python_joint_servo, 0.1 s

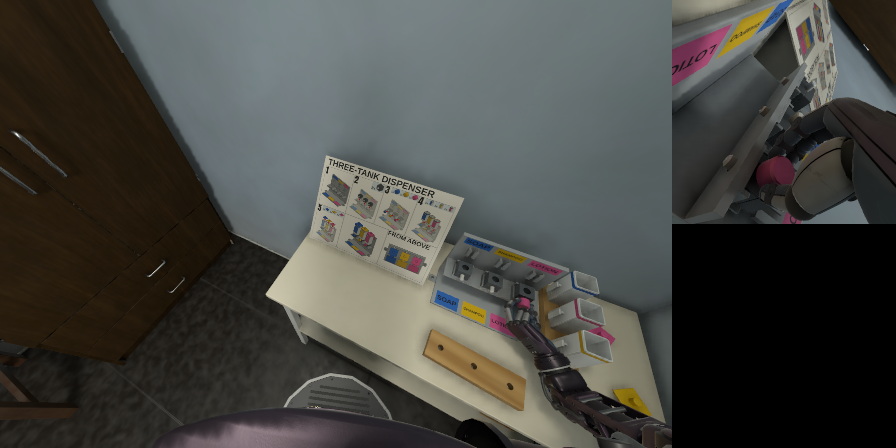R joints 8 60 -71 52 -121 -73 104, 395 -452 107, 94 -33 4, 33 94 0, 18, tips 12 23 104, 20 54 105, 5 55 105, -8 37 46, -19 36 43. Torso joints 796. Base. Head 7 52. Camera 124 5 730, 61 7 -79, 12 -99 0
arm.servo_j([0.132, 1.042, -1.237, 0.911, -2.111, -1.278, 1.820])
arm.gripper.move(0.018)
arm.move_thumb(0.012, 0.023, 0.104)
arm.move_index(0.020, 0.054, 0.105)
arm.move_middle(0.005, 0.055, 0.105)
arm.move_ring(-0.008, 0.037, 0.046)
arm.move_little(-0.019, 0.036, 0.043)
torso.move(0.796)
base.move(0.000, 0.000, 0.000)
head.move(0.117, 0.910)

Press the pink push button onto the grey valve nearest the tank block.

arm.servo_j([0.126, 1.045, -1.236, 0.918, -2.108, -1.282, 1.813])
arm.gripper.move(0.004)
arm.move_thumb(0.013, 0.036, 0.101)
arm.move_index(0.019, 0.049, 0.104)
arm.move_middle(0.005, 0.048, 0.103)
arm.move_ring(-0.008, 0.037, 0.047)
